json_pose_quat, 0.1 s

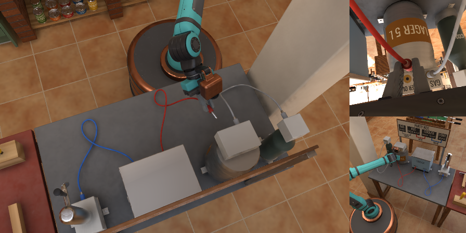R 515 -289 241, 77 -3 -64, 4 100 0, 15. Camera 723 -667 1161, -25 26 -93, 59 80 7
{"arm": {"position": [0.515, -0.289, 0.241], "rotation": [0.423, 0.018, 0.906, -0.007], "gripper": 0.015}}

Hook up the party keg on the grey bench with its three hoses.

{"arm": {"position": [0.525, -0.284, 0.255], "rotation": [0.423, 0.110, 0.898, -0.055], "gripper": 0.000}}
